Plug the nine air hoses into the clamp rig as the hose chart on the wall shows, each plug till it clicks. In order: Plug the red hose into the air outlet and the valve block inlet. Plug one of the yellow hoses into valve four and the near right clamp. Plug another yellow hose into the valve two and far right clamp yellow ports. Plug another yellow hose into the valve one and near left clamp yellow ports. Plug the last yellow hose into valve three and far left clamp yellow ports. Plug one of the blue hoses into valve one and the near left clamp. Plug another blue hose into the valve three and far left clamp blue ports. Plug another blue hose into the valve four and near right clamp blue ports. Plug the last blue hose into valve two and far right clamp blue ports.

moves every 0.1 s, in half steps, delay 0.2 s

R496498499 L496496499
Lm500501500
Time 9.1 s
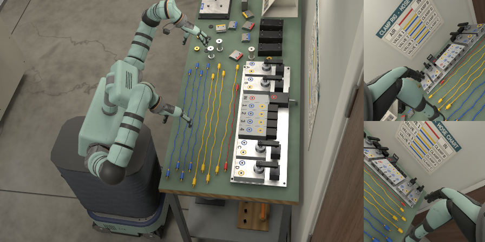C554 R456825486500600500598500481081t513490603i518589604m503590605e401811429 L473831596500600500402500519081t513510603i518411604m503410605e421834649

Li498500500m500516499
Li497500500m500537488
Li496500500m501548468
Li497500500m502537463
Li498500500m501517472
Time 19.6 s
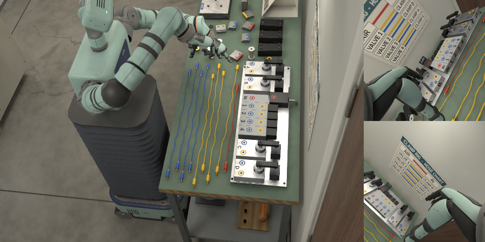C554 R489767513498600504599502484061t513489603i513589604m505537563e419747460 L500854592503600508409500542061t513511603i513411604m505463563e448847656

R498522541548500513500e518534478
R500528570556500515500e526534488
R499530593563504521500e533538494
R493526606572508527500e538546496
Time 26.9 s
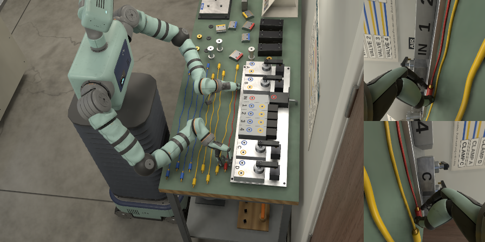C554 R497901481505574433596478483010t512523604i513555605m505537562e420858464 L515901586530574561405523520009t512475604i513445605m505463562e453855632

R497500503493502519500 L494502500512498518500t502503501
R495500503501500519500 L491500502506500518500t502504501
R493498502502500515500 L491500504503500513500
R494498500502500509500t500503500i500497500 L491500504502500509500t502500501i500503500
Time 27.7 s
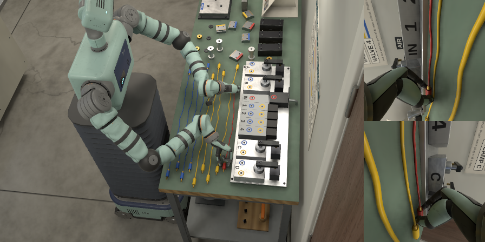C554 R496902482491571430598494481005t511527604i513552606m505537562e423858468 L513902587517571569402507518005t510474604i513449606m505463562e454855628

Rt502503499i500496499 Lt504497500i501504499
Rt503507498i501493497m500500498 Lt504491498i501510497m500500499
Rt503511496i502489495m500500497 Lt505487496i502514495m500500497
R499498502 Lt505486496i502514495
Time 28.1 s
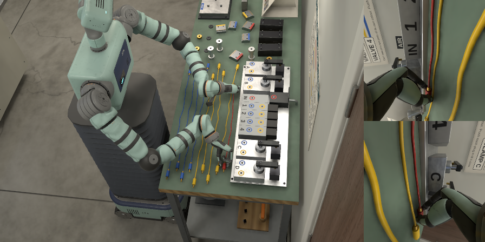C554 R496902481491570430598493480004t511527605i513550606m505537562e423858468 L514902586517571569402507518004t509473605i513451606m505463562e454855627

R499490502t503512496m500500497 L499492502m500500497
R499480504 L500482500m500500497
R500468506t502508498i501493498m500500497 L499470496
R500460508t502505499i501495499 L496460493m500500497
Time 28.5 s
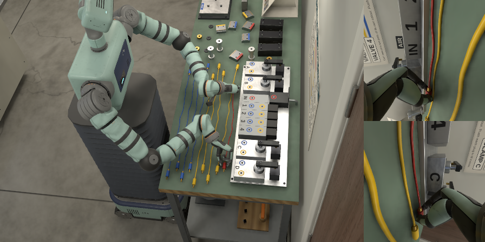C554 R497901482491570430598493480002t511528604i513549605m506537558e423858468 L514901586517571569402507518003t510473605i513452606m505463559e454855628

R498458508m500500497 L496458493
R498464508t501505499m500500499e508494502 L496464493
R499478504 L497476495m500500498
R499490502500502500500
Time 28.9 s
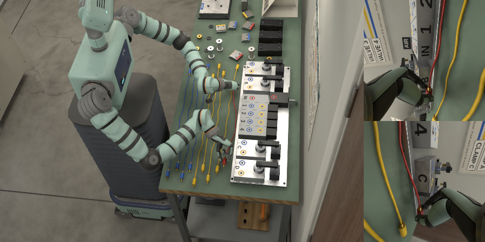C554 R497893483491571430598493480003t512527604i514550606m506537555e424858468 L514893585518571568402507518003t511473605i513452606m505463556e455855628

hold
Lm500499498
L498498501
R499488510507500498500 L498488499492498500500
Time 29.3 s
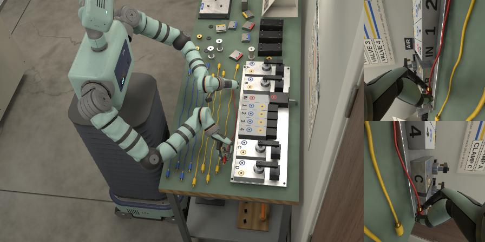C554 R497892484490571430598493479004t512527605i514550606m506537556e424858468 L514892585517571569402507518003t511473605i513452606m505463554e455855627

R505476528520500495500 L501474496480494499500e503492511
R510466542529500493500 L502466494469492498500e504492516
R510460548533502492500 L503462495466492497500
R512460551536502491500 L503460495463492499500
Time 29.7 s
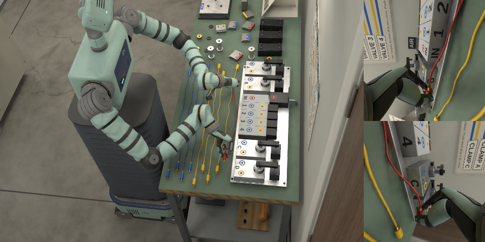C554 R499888489493579440597493479004t512527605i514550606m506537556e425858470 L514888583516579559401510513004t511473605i513452606m505462553e455854630

R512460549536500491500 L503458495463492499500
R512460549536500491500e513496514 L504460493464492497500
R512460549536502491500e515494514 L504462493466492497500
R514464551535502493500 L506464491466492497500
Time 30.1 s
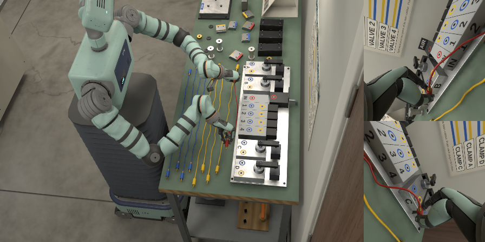C554 R502881501498593463597492476004t512527605i514550606m506537556e426858473 L515880581514593535401513504004t511473605i513452606m505462553e454854634

R515464552535500493500 L513464491464492497500
R519466555536500491500 L517468490463492499500e505488514
R520470557536502491500 L521470489463492499500
R522474559536502491500t500507498i500494498 L528472487464492497500
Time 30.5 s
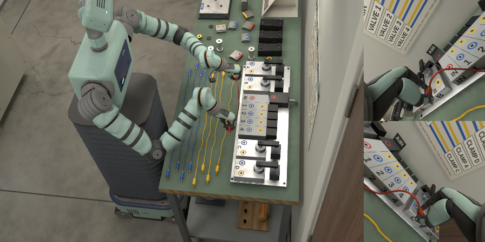C554 R506873513504599489596493473003t512527605i514550606m506537556e429858478 L518874578513599510401514494004t511473605i513452606m505462553e454853636

R526476560537500491500t501508498i501492498 L535476486464492497500
R529480561537500491500t501509497i501491497m500500499 L541480484464494497500
R533484564536502491500t501510497i502490497m500500498e517490521 L548484482464494497500
R538488570536502491500t501511497i501489496e524478510 L557488480464492497500
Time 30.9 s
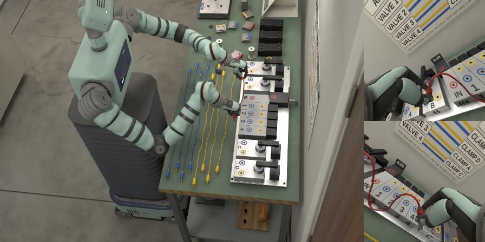C554 R513869528510598517595496470003t511528604i513549606m506537555e432857484 L526869574515597483402512484004t511473605i513452606m505462553e455851637

R541490573536500489500i502489496m500501498e528470505 L566492478462492496500
R543494573536500489500t502512497e530468506 L570494477462492496500
R543500573537500491500e530466512 L572500477464492497500
R542508569536502491500e524474521 L568508476466492497500
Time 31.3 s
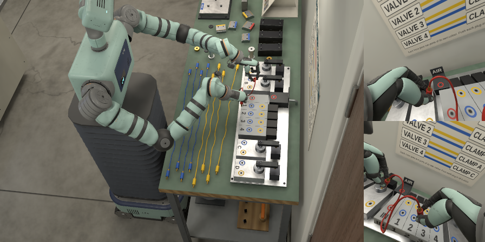C554 R522867545517589542595497468003t511528604i514549606m506538553e438851487 L541867569517589457403507476004t511473605i513452606m505462553e458849633

R538514562534502490500e514486533 L562514477468492496500
R529528549527500493500 L548528484472494497500
R519544532520500493500 L530542489478496496500
R508552517514500495500 L514552493486496496500
